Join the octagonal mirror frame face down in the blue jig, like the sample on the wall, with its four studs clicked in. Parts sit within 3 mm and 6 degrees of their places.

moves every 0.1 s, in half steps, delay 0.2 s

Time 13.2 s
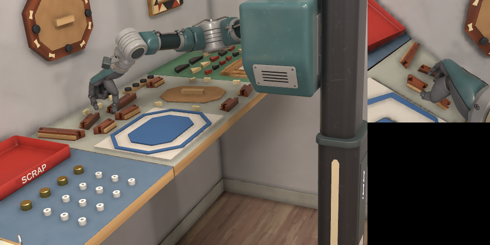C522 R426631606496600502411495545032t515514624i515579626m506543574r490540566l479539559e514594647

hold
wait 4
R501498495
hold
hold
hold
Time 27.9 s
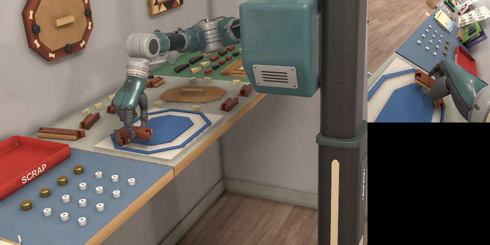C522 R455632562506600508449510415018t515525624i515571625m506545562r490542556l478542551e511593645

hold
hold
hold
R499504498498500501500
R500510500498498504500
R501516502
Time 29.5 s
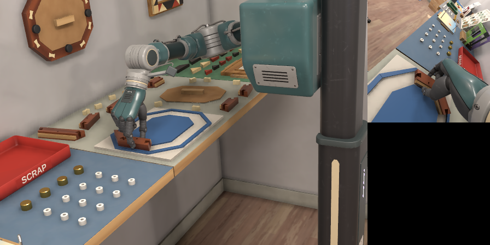C522 R453638561504600506450507414018t515524624i515570625m506545562r490542556l478542551e512596644

R503504501485500509500
R503504501488500507500
R503502501493500504500
hold
hold
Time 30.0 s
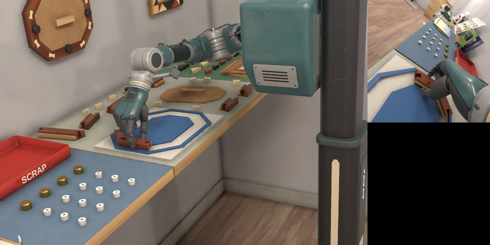C522 R453639562498600496450495414019t515524625i515569625m506545562r490542556l478542551e517600647

Rt500512498i502491498r500501500
Rt500504499i501497499
Rt500499500i500501500r500499500
Rt500499500r500499500
Rt500498500i500502500
R502500499t500498500i500502500
Rt500494500i500506500m500499502r500500501l500499501
Rt500495500i500505500m500499506r500499504l501497503
R501500497r500499507l501497504
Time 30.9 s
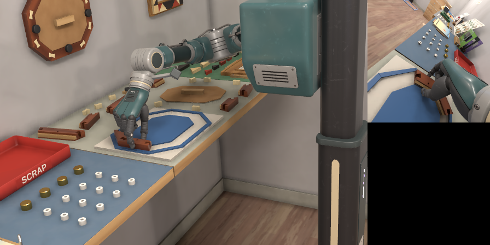C522 R453639562498600496450495413024t515520625i515573625m506545563r490542556l478542551e517600647

Rt500499500m500500506l501499505
Rm500500506r500500504l500500503
Rr500501503l500500502
Rm500499504r500500502l500500502
Rr500500502
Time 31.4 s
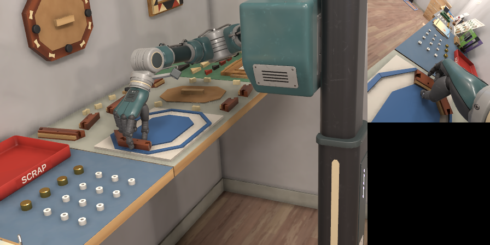C522 R453639562498600496450495413029t515517625i515577625m506544572r490541563l478540556e517600647

Rt499500500l501500502
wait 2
R501486497t500498499i500502500l500500501
R499474498t500497499
R492468502501498502500t500498500i500502500
R480472509502498503500
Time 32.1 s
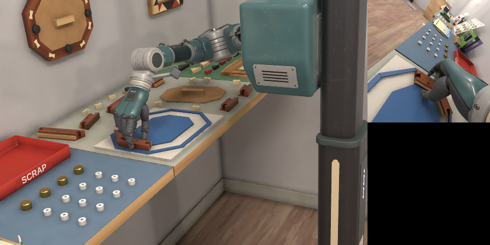C522 R453637562498600496450495413029t515516624i515578625m506543574r490541566l479539559e517599647

R451482524507498508500
R426494539510496513500
R405500552511494514500
R393500559513494518500
R389500561514494520500e465478472
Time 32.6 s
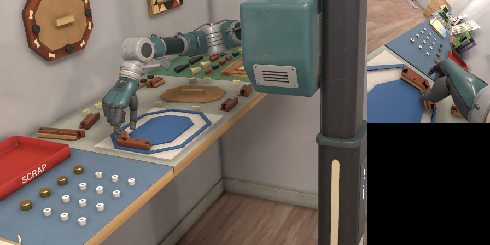C522 R440633569491600501453497412032t515514624i515579625m506543574r490541566l478539560e512595645

R389500561514492520500e462478467
R388500562514492520500e458482457
R389502561514494520500e459484450
R395502558514494520500
R405504552511496519500
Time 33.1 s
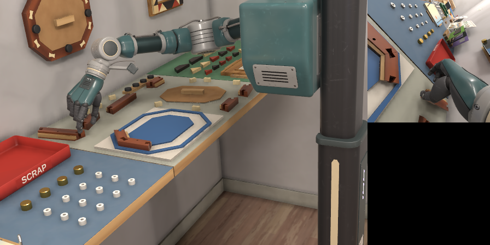C522 R410633587475596511459500409032t515514624i515579625m506543574r490541566l478539560e502590635

R434510537508496514500e466482446
R459510522505498509500e474480460
R481504511503500505500
hold
R502498499501500502500
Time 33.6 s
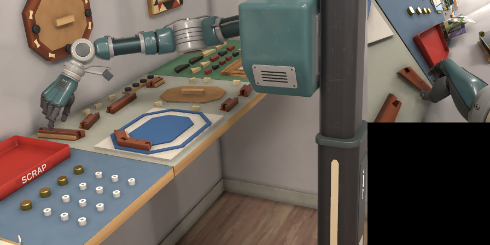C522 R391635597464592516463502407032t515514624i515579625m506543574r490541566l478539560e495585623

hold
R503502498
R507508496
R510518494e502504503
R511524496502500499500e499498503
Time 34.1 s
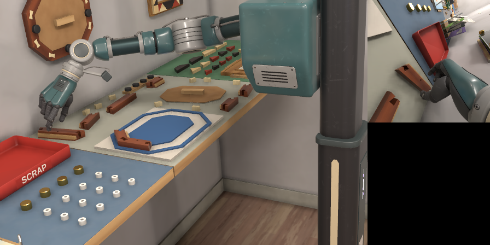C522 R390636598464592517463502407032t515514624i515579625m506543574r490541566l478539560e495586624

R508526498t500503500i500497500e499500498
R502520496t500506500i500495500
R502514496i500495500
R502506496t500505500i500495500
Rt500504500i500495500
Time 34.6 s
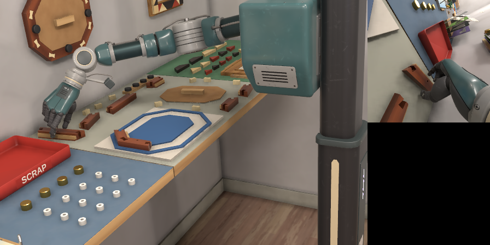C522 R392642597464592517463503407026t515518624i515576625m506543574r490541566l478539560e495587624

Rt500504500i500495500
Rt500504500i500495500
Rt500501500i500499500
Rt501506499i501494499m500500499l501500499
Rt501511497i501489497m500500497r500500497l501500497
Rt501514496i502485496
Rm500500497r500500497
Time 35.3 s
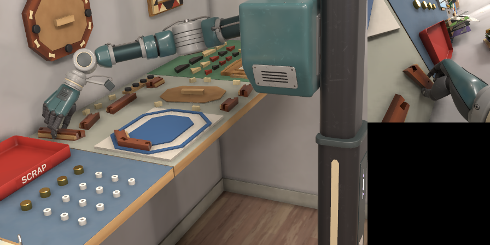C522 R392642597464592517463503407019t515523625i515570626m507543574r490541565l479539559e495587624

Rt501515497i502486497m500500497r500500497l501500498
R503498498m500500497l501501498
R504498500m500500497r500500497l500500498
Rt501514497m500500497r500500497l500500498
hold
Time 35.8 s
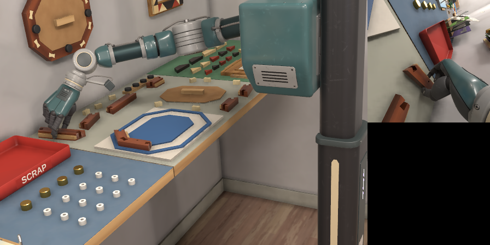C522 R392642597464592517463503407017t515524624i515570625m507543569r490541561l479540555e495587624

Ri502485496m500500497r500501497l500501498
hold
R502492496
R502478496m500501498r500501499l500501499
R506462499500498500500
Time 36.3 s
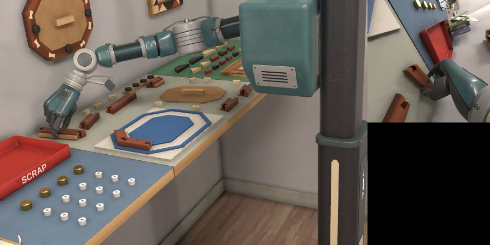C522 R392642597464592517463503407017t515524624i516569625m507543565r490541557l478541552e496587625

R512446500500494500500
R532450502498482501500m500501499r499501499l500501499
R558468503497462502500
R584488508494442501500e538516552
R606496510491428501500e536522549
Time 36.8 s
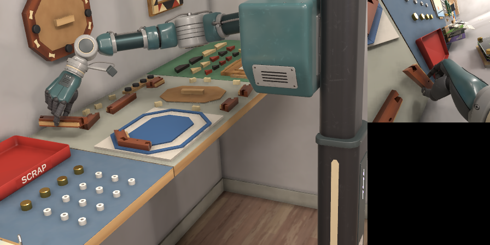C522 R398631597461591511477502403018t515524624i516569625m507545563r490542556l478542551e499584633

R617498510490418499500e532520539
R619500509491414496500e526516524
R616502508491414493500e517508513
R616500508491416493500
R607502509493422492500
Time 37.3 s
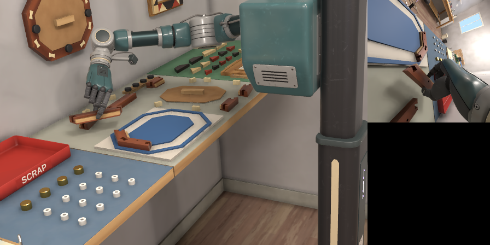C522 R428631599467591476547494412018t515524624i516569625m507545562r490543556l478542551e508588643

R594504505493430492500
R568508501496448493500
R539512500500470496500
R520510498501486497500
hold
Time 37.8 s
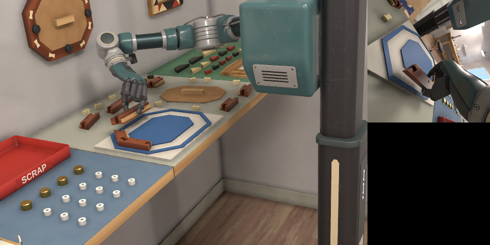C522 R449632601488591460585488448018t515524624i516569625m507545562r490543556l478542551e510590645

R502502496499498498500
R501500497
hold
R502500499
R500504500
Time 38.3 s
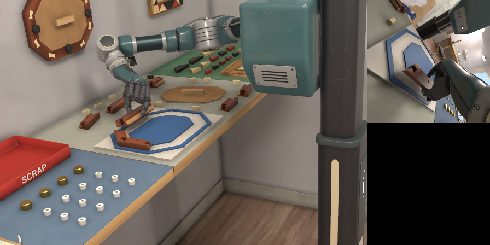C522 R450633601490591459586487451018t515524624i516569625m507545562r490543556l478542551e510591644

R500512500
R501518497e499498498
R501520497e501502497
R499518498501502502500
R498514497
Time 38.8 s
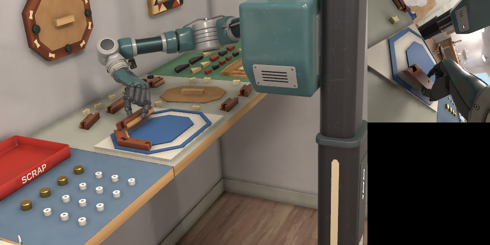C522 R450636601490591459586487451018t515524624i516569625m507545562r490543556l478542551e510591644

R496508498
R494504497
R491502496
R492500498501500502500
R495500499503500505500
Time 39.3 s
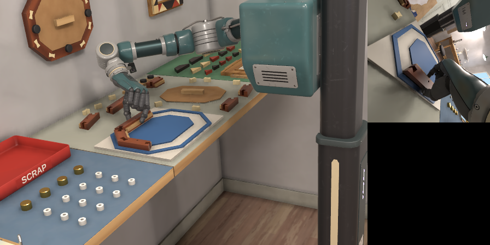C522 R448639601490591459586487450018t515524624i516569625m507545562r490543556l478542551e509592642

R499500498505500509500
R504502495508500514500
R506504494509500515500
R505502497506500510500
R505500497
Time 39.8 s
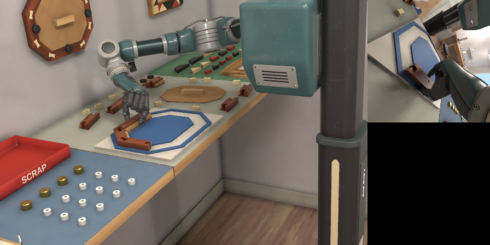C522 R448640601481591464587499450018t515524624i516570625m507545562r490543556l478542551e511592645

R502500496
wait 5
R501500497
hold
hold
Rt501507499i500492499
Rt500501500i500499500
Rt500499500i500501500
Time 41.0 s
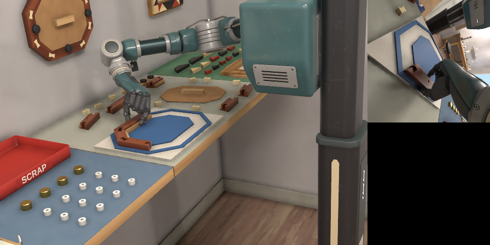C522 R448640601480591464587499450018t515524624i515570625m507545562r490543556l478542551e512592646

Rt500498500i500501500
Rt500498500i500502500
Rt500497500i500503500
Rt500494500i500506500m500499504r500500503l501498502
Rt500494500i500506500m500498507r500499504l500499502
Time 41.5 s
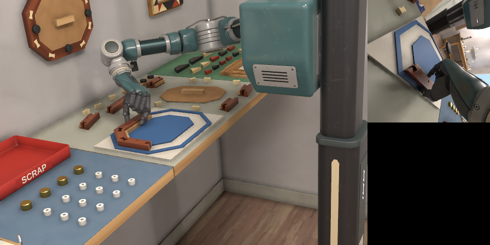C522 R448640601480591464587499450022t515521624i515573626m507545562r490543556l478542551e512592646

Rt500496500i500505500m500498508r500498507l500499504
Rt500499500m500500506l500499503
Rm500501505r500500504l501498504
R502498496i500501499r500500502l501498503
Rr500500502l501499504
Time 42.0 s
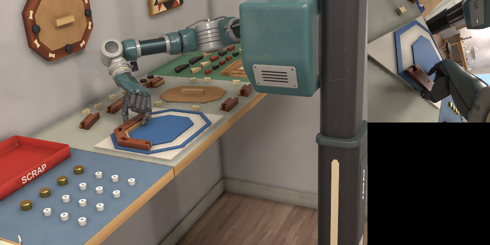C522 R448640601480591464587499450030t515516624i515579626m507543572r490541563l478540556e512592646

R501498497i500498500l501500502
Rr500500502
Rl500500501
hold
R501492497t501498500i500502500
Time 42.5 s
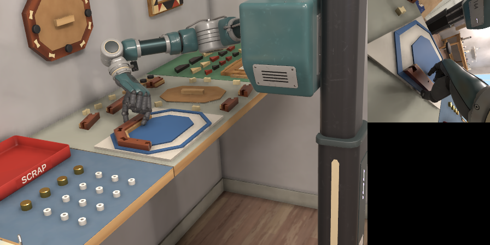C522 R448640601480591464587499450029t515516624i515577625m507544574r490541566l479539559e512592646

R501480497
R507470500502500499500t500498500
R518468503503500498500
R544474511507500496500e525484530
R574486523510498494500e546486547
R599494534513498490500
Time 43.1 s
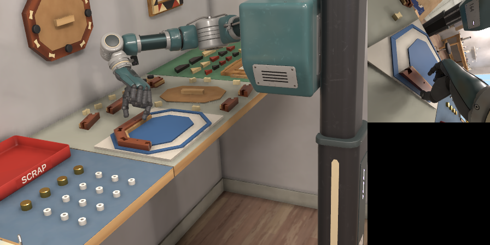C522 R451634601481592466587499450032t515514624i515579625m507544574r490541566l478539560e515589650

R618498539515498486500
R627498541517496485500
R627500541519496484500
R625500542519498484500e588470546
R628500543519498484500e591456544
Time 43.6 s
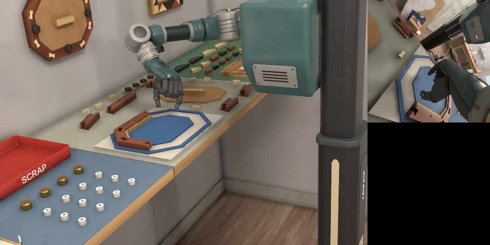C522 R480632613490597479588498452032t515514624i515579625m507544574r490541566l478539560e536588664

R624500541518496487500e589468533
R616502538516496488500e588486523
R593506531512498488500e574492515
R562510519508500490500e549494508
R533510508506500494500
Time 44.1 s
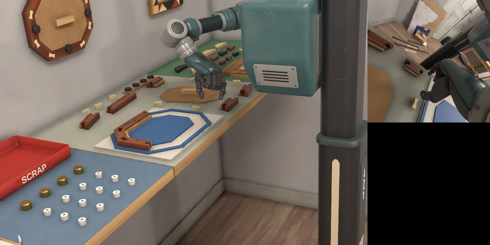C522 R512633625501600495588496453032t515514624i515579625m507544574r490541566l478539560e559581672

R511504503
hold
hold
hold
R505508504
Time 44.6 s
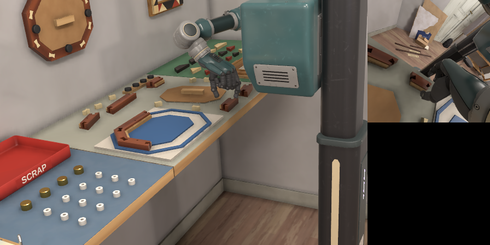C522 R519634627505600498588495453032t515514624i515579625m507544574r490541566l478539560e562580673

R508520509
R507526508
R504526502t500503500i500497500
R502522499t500505500i500495500
R499514498t500505500i500495500
